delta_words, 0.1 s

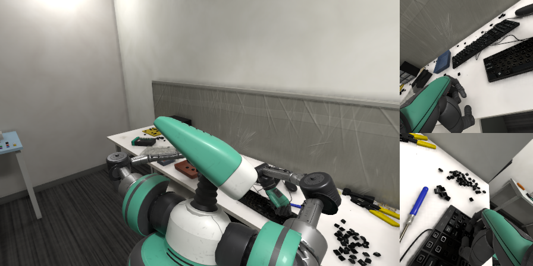R 361 677 784, 2 100 3, 63 1 -78, 4, tips 18 33 106, 19 59 108, 6 44 64, -10 42 58, -22 41 52. L 13 622 1006, 1 100 0, -49 0 -87, 9, tips 18 -30 107, 18 -64 108, 6 -44 74, -10 -40 66, -21 -39 60. Base. Camera 702, 0 33 95, 100 1 0

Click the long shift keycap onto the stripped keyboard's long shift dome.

R down 1 close 3t500502499i501497498m500500500r500499501l500500500 L right 0 tipaway 0 open 1t500500500i500499500m500500500r499500500l500500500 B500500500
